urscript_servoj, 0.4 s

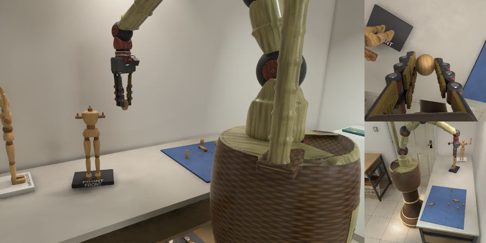R joints 4 18 33 74 -1 55 5, 668 -51 1145, 0 -1 -100, -15 -99 1, 30. Torso joints 377. Base. Camera -144 776 1341, 52 -82 -24, -84 -54 3
servoj([0.0759, 0.3196, 0.5702, 1.2911, -0.0170, 0.9545, 0.0862])
rq_move(197)
set_torso([0.377])
set_base([0.000, 0.000, 0.0000])

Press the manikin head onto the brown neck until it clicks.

servoj([-0.0566, 0.3758, 0.4952, 1.1924, -0.0149, 1.0692, 0.2514])
rq_move(255)
set_base([0.000, 0.000, 0.0001])
